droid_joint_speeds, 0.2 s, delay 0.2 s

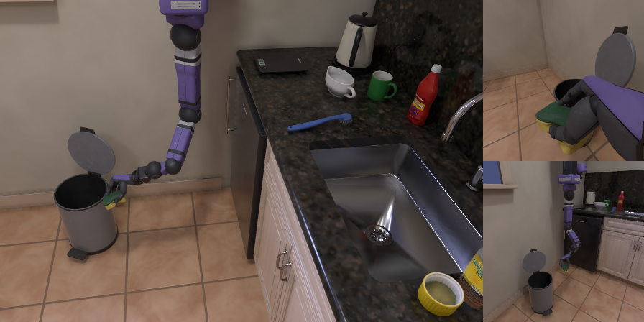R joints 116 -8 77 63 -23 73, -361 -189 467, -55 -39 -74, -67 73 11, 37, tips 15 13 123, 21 67 123, 4 64 124, -13 61 121, -28 59 108. Torso joints 65. Camera -88 -1477 1757, 17 74 -65, 98 -18 5

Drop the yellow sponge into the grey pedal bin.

[0.66, 0.46, -0.76, -0.19, 0.16, 0.31, 0.76, 0.000, 0.000, 0.000, 0.000, 0.000, 0.000, 0.000, 0.000, 0.000, 0.000, 0.000, 0.000, 0.000, 0.000, 0.000, 0.000]
